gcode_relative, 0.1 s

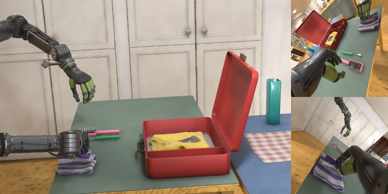R 460 -127 62, 0 51 -86, -1 86 51, 0, tips 16 39 124, 22 54 127, 5 54 127, -13 47 122, -28 49 109. L 456 256 145, 8 -1 -100, -75 66 -6, 30, tips 15 -24 124, 21 -69 125, 4 -70 125, -12 -70 122, -28 -72 109. Base. Camera 677 -1596 672, 2 96 -28, 100 -4 -5

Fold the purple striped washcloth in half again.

T1 G91 G1 X-0.3 Y-2.4 Z-3.0 A0.0 B0.0 C0.0 S0.0
T2 G91 G1 X0.0 Y0.0 Z0.0 A0.0 B0.0 C0.0 S30.5
